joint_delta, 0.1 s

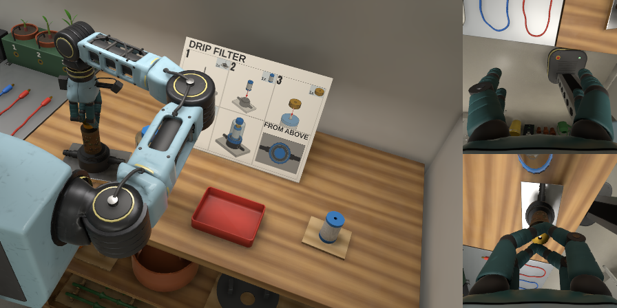R joints 99 13 -92 88 99 -90 -116, 445 20 164, 0 0 -100, -98 -20 0, 0, tips 19 3 126, 19 8 132, -19 -2 125, -19 -7 131. L joints 39 114 -17 138 -60 91 -53, 287 330 234, 0 0 -100, 0 -100 0, 112, tips 19 66 131, 19 -66 131, -19 -66 131, -19 66 131. Torso joints 626. Base. Camera -304 -441 896, 71 9 -69, 23 -97 11

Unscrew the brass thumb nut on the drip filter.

R490501511503488493198500t500498498i500483486m500496495r500516488 L499500501500500501500500 B500500500
